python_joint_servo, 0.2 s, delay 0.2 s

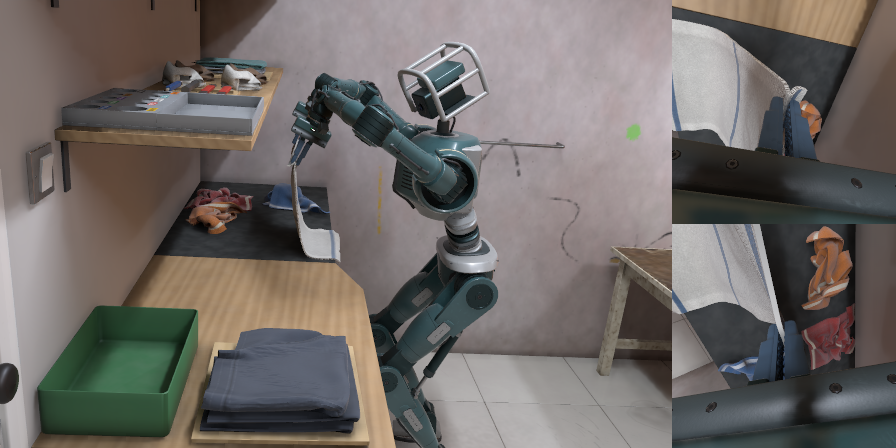R joints 130 41 -101 105 -79 87 -28, 477 -160 1115, 42 0 -91, 91 1 42, 4. L joints 126 28 -97 101 99 -87 -17, 472 77 1104, 42 1 -91, 91 1 42, 5. Torso joints 322. Base. Camera 438 1941 1516, -5 -95 -31, -100 3 6
right.servo_j([2.265, 0.711, -1.756, 1.826, -1.382, 1.510, -0.487])
right.gripper.move(0.004)
left.servo_j([2.200, 0.486, -1.693, 1.770, 1.735, -1.515, -0.298])
left.gripper.move(0.005)
torso.move(0.322)
base.move(0.000, 0.000, 0.000)

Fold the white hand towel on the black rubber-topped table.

right.servo_j([2.124, 0.666, -1.833, 1.737, -1.558, 1.338, -0.513])
right.gripper.move(0.007)
left.servo_j([2.071, 0.448, -1.783, 1.671, 1.567, -1.373, -0.344])
left.gripper.move(0.007)
